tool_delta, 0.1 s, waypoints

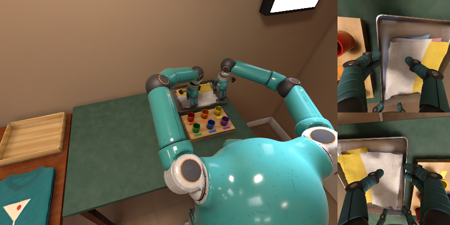R 289 760 804, -3 99 10, 29 10 -95, 44, tips 0 -31 145, 12 30 147, -12 30 147. L 120 771 761, -5 99 13, -27 -14 95, 53, tips 0 34 145, 12 -35 147, -12 -37 147. Base. Camera 1685, -1 75 66, 100 1 0

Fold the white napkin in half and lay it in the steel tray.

R501500495502500500499t500500500i500499500m500500500 L500501495500500500498t500500500i500501500m500503500 B500500500
